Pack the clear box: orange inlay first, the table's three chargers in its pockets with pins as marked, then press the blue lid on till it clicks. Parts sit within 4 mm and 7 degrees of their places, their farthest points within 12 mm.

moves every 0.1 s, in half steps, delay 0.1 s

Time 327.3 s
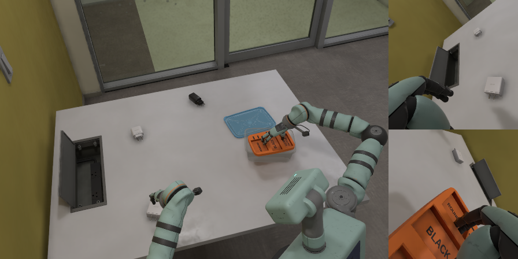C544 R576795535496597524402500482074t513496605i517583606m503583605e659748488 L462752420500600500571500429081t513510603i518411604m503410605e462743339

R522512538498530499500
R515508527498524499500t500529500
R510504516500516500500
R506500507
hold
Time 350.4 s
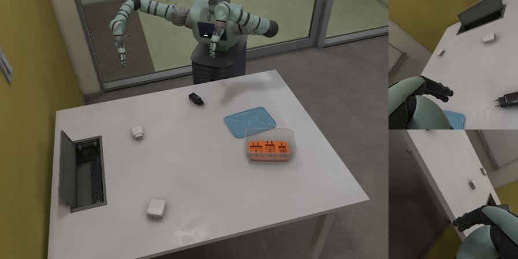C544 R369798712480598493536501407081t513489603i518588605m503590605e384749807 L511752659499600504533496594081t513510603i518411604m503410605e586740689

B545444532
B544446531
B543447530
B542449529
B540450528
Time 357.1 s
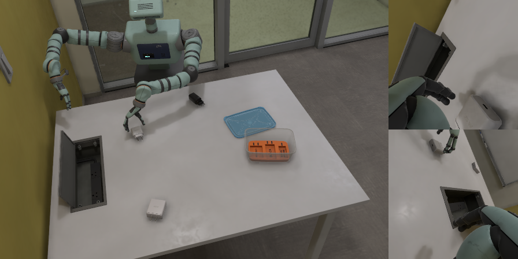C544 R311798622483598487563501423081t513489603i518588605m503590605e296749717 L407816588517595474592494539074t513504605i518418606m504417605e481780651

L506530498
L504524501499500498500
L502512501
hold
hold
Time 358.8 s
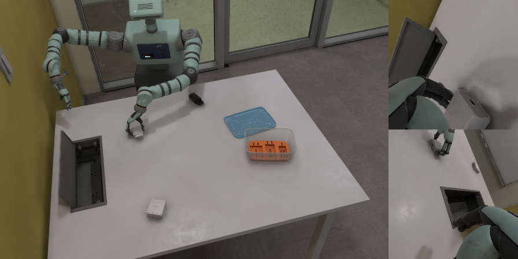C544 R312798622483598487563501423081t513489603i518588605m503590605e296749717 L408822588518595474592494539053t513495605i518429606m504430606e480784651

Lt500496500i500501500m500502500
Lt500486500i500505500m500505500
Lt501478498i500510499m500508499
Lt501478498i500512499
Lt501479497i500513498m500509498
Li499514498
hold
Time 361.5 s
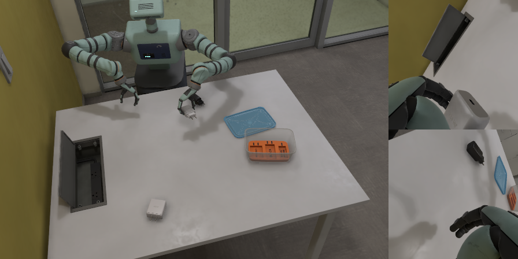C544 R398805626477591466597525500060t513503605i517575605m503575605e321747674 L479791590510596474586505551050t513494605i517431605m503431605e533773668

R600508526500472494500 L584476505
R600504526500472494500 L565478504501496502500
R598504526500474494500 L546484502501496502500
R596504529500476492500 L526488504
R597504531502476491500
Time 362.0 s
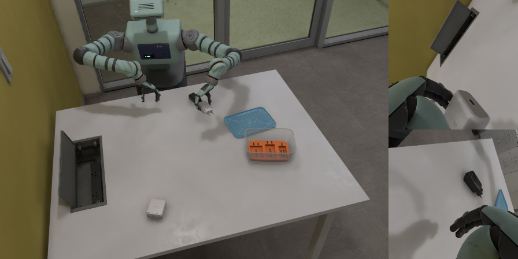C544 R427807633491592462595520526060t513503605i517575605m503575605e338750662 L498786590508596474584508554050t513493605i517431605m503431605e541770675

R597504531504478491500 L499496502
R595504533504480493500
R595504533504480493500
R596502535506482490500
R596502535506482490500e579526492
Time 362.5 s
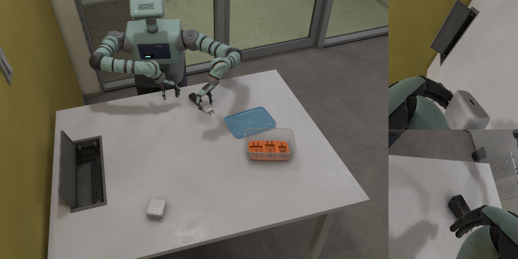C544 R454809641504594465588512545060t513503605i517575605m503575605e359755655 L499786590508596475584507554050t513493605i517431605m503431605e541770675

R594502535506482490500e582526497
R590502534508486490500e579528502
R580500531508488492500
R564500525504490493500
R544500517502494493500
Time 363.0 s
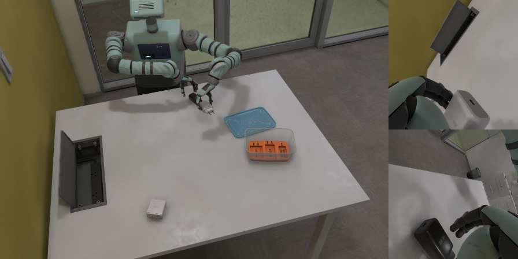C544 R480810650516595474582503558060t513503605i517575605m503575605e381761655 L499786590508596475584507554050t513493605i517431605m503431605e541770675

R523498510501496496500
hold
R499496504
hold
hold
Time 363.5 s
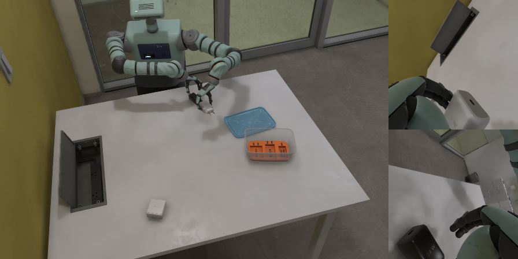C544 R485810652518595475580500560060t513503605i517575605m503575605e387763656 L499786590508596475584507554050t513493605i517431605m503431605e541770675

hold
hold
R493498504 L495496503
hold
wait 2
R499510498
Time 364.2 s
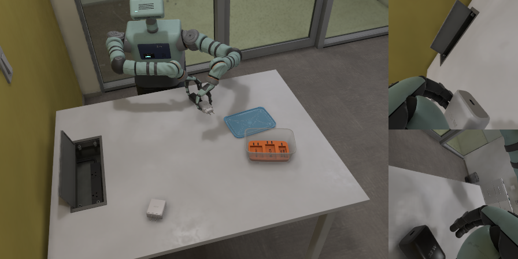C544 R484811652519595475580500560060t513503605i517575605m503575605e387763656 L498786590508596474584507554050t513493605i517431605m503431605e541770675

R501524496502500499500
R501530498
R501532498
R501528498
R500522500
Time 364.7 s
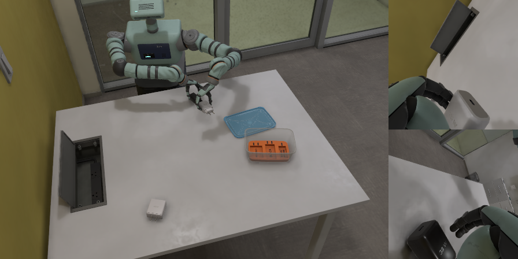C544 R485817651519595476580500560060t513503605i517575605m503575605e388768656 L498786590508596475584507554050t513493605i517431605m503431605e541770675

R499512502
R499502502
hold
hold
Rt500504500i500495500m500495500
hold
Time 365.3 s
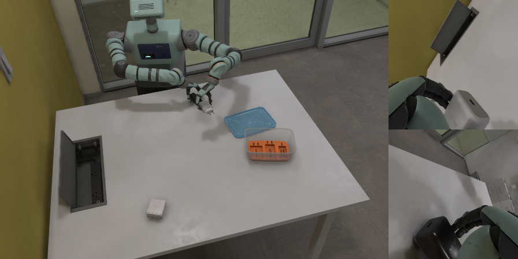C544 R485821650519595476580500560060t513503605i517575605m503575605e388770656 L498786590508596475584507554050t513493605i517431605m503431605e541770675

Rt500504500m500495500
Rt500504500i500495500m500495500
Rt500504500i500495500m500495500
Rt500504500i500495500m500495500
Rt500504500i500495500m500495500
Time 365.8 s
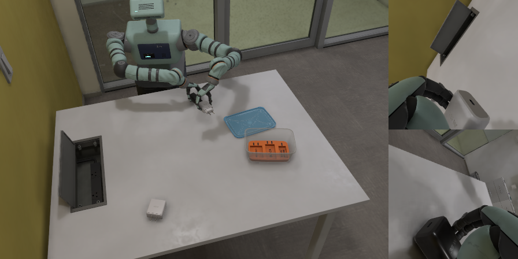C544 R485821650519595476580500560045t513509605i517567605m504567605e388770656 L498786590508596475584507554050t513493605i517431605m503431605e541770675

Rt500504500i500495500m500495500
Rt500504500i500495500m500495500
Ri500497500m500499500
Rt500515498i500492499m500497499
Rt501525494i500486496m500494498
Rt502528492i500483495m500492497
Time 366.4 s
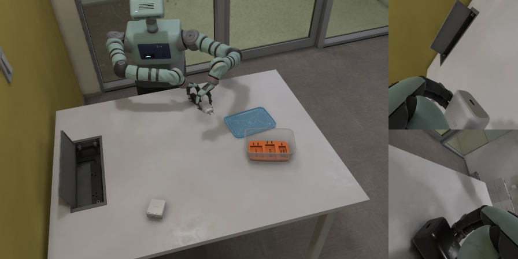C544 R485821650519595476580500560038t513512605i517562606m504563605e388770656 L498786590508596475584507554050t513493605i517431605m503431605e541770675

Rt503529492i500481495m500489497
Rm500488497
hold
Rm500489497
R499490502
R499480502
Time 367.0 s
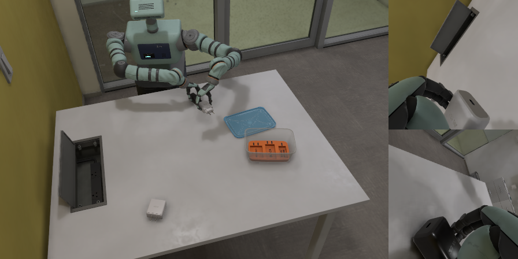C544 R485821650519595476580500560036t513513605i518562605m503562605e388770656 L498786590508596475584507554050t513493605i517431605m503431605e541770675

R498464501
R498448499
R497442488499502498500
R494450470
R494462462499502496500
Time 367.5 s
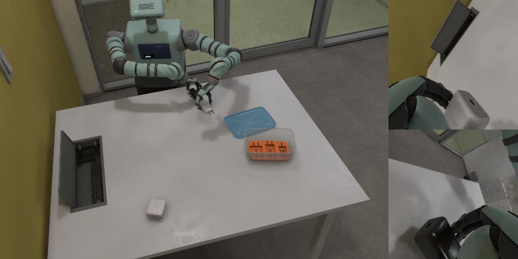C544 R485810648519595475581499559036t513513605i518562605m503562605e388765656 L498786590508596474584507554050t513493605i517431605m503431605e541770675

R496478468
R495490481499502498500
hold
R499496502499500498500
hold
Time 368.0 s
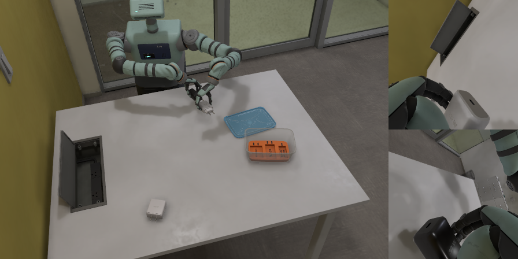C544 R485806641521595475581498558036t513513605i518562605m503562605e388764656 L498786590508596475584507554050t513493605i517431605m503431605e541770675

hold
B499501499
B497503497
B494506494
B490510490
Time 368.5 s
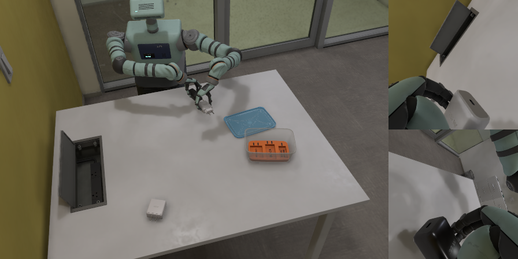C544 R485806642521595475582497558036t513513605i518562605m503562605e388764658 L498786590508596475584507553050t513493605i517431605m503431605e542770676

B486513487
B482516484
B479520481
R497496503 B477523477
B474526475
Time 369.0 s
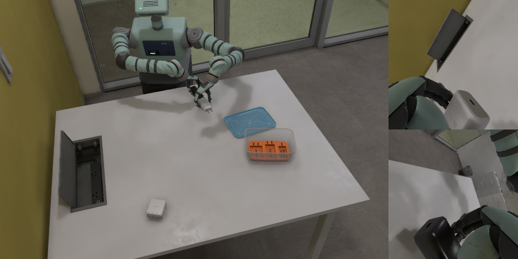C544 R487806648519595474585497553036t513513605i518562605m503562605e391764667 L497786596507596474587507548050t513493605i517431605m503431605e545770678

B471529472
B468532469
B465534466
B463537464
B461540462
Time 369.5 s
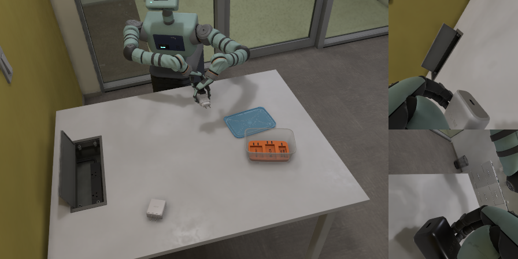C544 R492806657516595472590497543036t513513605i518562605m503562605e399764687 L496786605503596474592507538050t513493605i517431605m503431605e553770680

B458542459
B457544457
B455546456
B453548455
Lt500479497i500513499 B452549453
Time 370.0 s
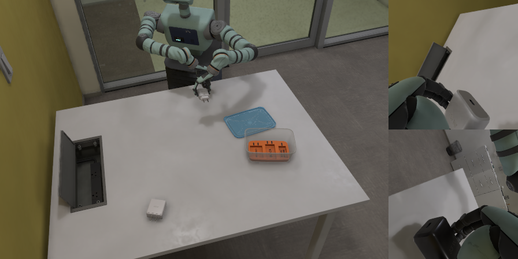C544 R501806670511595469596497527036t513513605i518562605m503562605e414764714 L497786617499596473597507522050t513493605i517431605m503431605e564770683

B451550451
B450551451
B449552450
B449553449
B449553449
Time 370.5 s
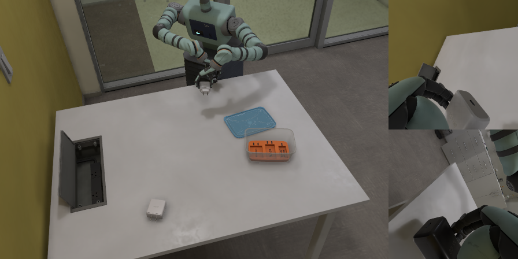C544 R514806683505595468600497509036t513513605i518562605m503562605e436764742 L500786632494596474600507504050t512494605i518431605m503431605e578770683

B448553449
B448553450
B449553450
B450552450
Rt504529492i498481495m501489497 B450551451
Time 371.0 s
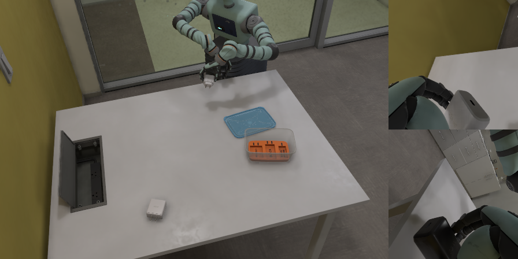C544 R530806693499595467599497489036t513513605i518562605m503562605e465764767 L506786646489596476598507484050t512494605i518431605m503431605e593770681

B451550452
B453549453
B454547454
B455545456
B457543458
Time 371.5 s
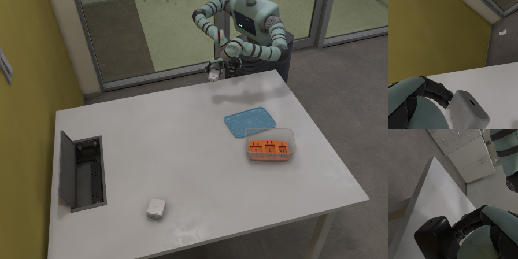C544 R546806700493595468596498471036t516513605i517562605m504561605e496764784 L514786658485596478594507467050t512494605i518431605m503431605e606770676

Rt500529492 B459542460
B461539462
B464537465
B466534468
B468531469
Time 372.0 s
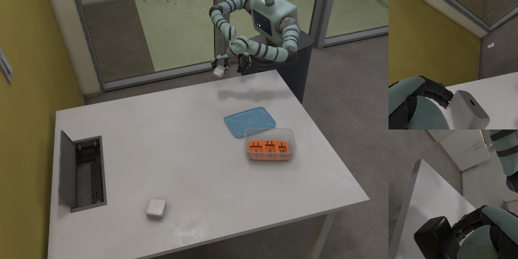C544 R560806703488595469591497458036t515513605i517562605m504561605e523764794 L522786666482596480588507453050t512494605i518431605m503431605e616770671

B472528472
B475525475
Lt502479497m500508499 B477522478
Rt499529492m500490497 B480519482
B484516485
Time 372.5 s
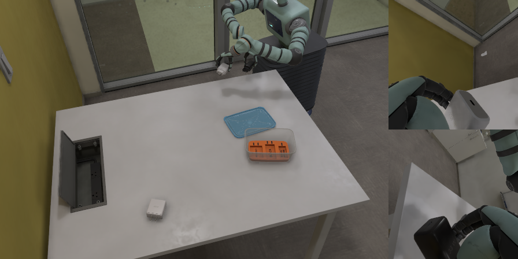C544 R569806704486595471586497449036t515513605i517562605m504561605e542764798 L527786671480596482583507445050t513493604i518431606m503430605e622770666

B487513488
B491509491
B494505494
hold
B499502499
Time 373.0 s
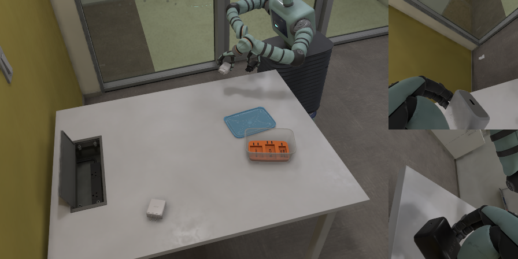C544 R573806704484595471584497446036t513513605i517562605m504562605e551764800 L530786672479596483581507442050t513493604i518431606m503430605e624770664

B499504499
B498508498
B497511497
B495514495
B494517494
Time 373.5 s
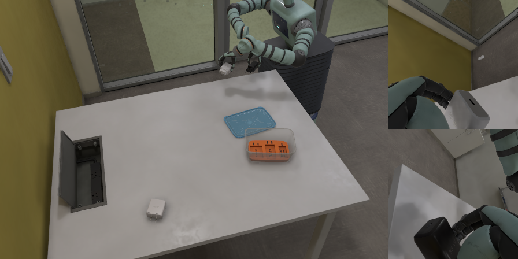C544 R574806701484595472584497445036t513513605i517562605m504562605e553764797 L531786670479596483581507441050t513493604i518431606m503430605e626770662

B494520494
B493523493
B492526492
B491530491
B490533490
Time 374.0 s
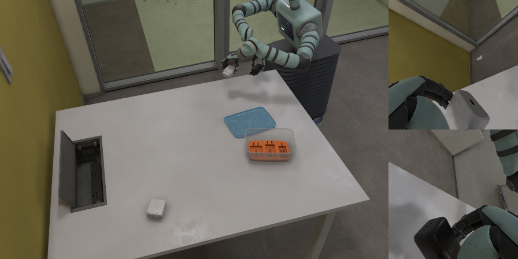C544 R579806693484595472582497443036t513513605i517562605m504562605e560764790 L535786663479596484579507439050t513493604i518431606m503430605e630770653

B488535489
B488538488
B487541487
B486543486
B486546486
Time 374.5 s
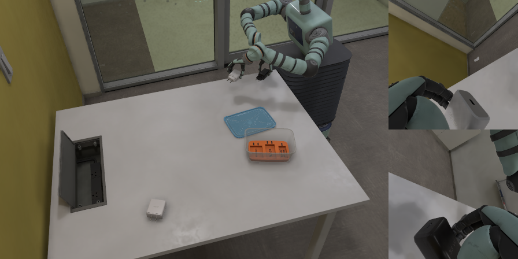C544 R588806680482595473580497439036t513513605i517562605m504562605e572764778 L543786652478596485576507436050t513493604i518431606m503430605e636770637

B485549485
B484551484
B484553484
B483555483
B482557482
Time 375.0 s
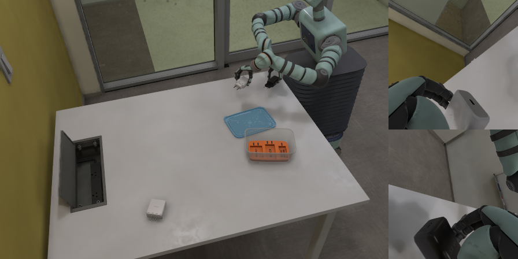C544 R598806660481595474576497435036t513513605i517562605m504562605e588764760 L551786635477596486572507431050t513493604i518431606m503430605e643770616

B482559481
B481562481
B481563481
B481564480
B480566479
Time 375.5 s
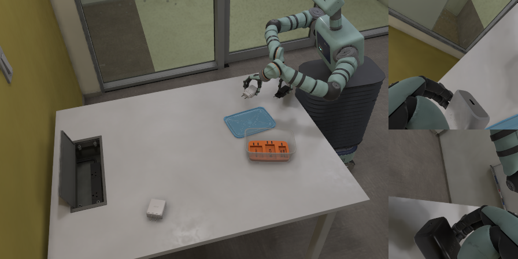C544 R609806636479595475571498429036t513513605i517562605m504562605e606764737 L560786615476596488567507426050t513493604i518431606m503430605e650770589

B479567479
B479568479
B479569479
B479570478
B478571478
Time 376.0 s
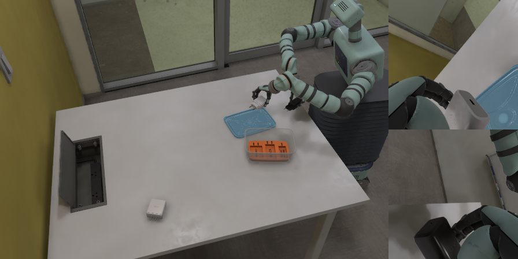C544 R618806609477595477565497424036t513513605i517562605m504562605e624764710 L568786591475596490561507421050t513493604i518431606m503430605e656770559

B478571478
B478572478
B478573477
B478572477
B478572478
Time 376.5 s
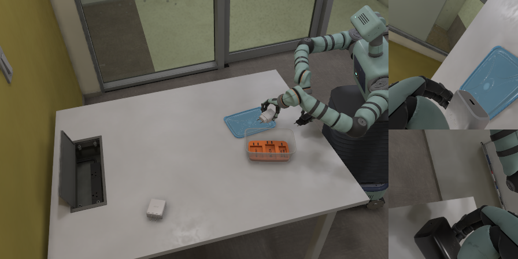C544 R627806576475595479557498418036t513513605i517562605m504562605e643764673 L575786564474596492553507415050t513493604i518431606m503430605e660770520

B478573478
B479572478
B479572477
B478571478
B478570478
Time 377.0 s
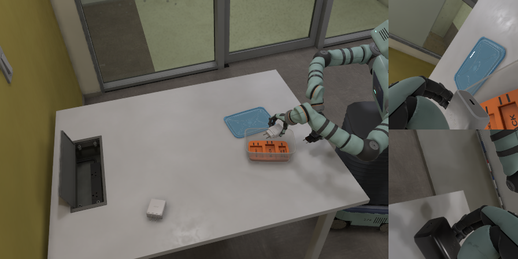C544 R631806549473595481551497414036t513513605i517562605m504562605e654764647 L579786540474596494546507412050t513493604i518431606m503430605e660770493

B479569478
B479569479
B479568479
B480566479
B481564480
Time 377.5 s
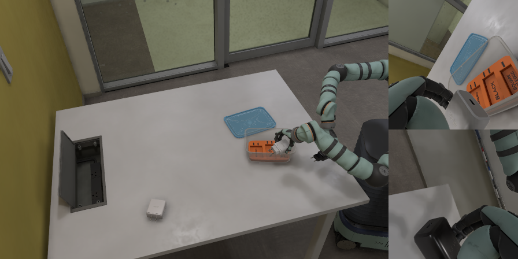C544 R634806520472595484543498410036t513513605i517562605m504562605e665764615 L581786515474596497539507408050t513493604i518431606m503430605e658770461

B481563481
B481561481
B482559481
B482558482
B483556483
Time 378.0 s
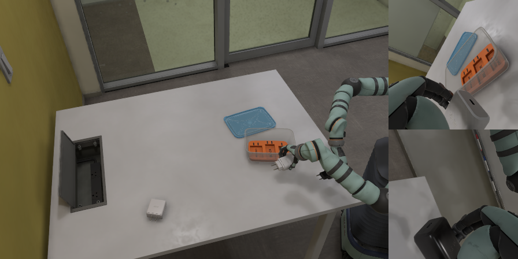C544 R634806491471595486536497407036t513513605i517562605m504562605e673764581 L581786491473596499531507405050t513493604i518431606m503430605e652770428

B484553483
B484551484
B485549485
B486547486
B486544486
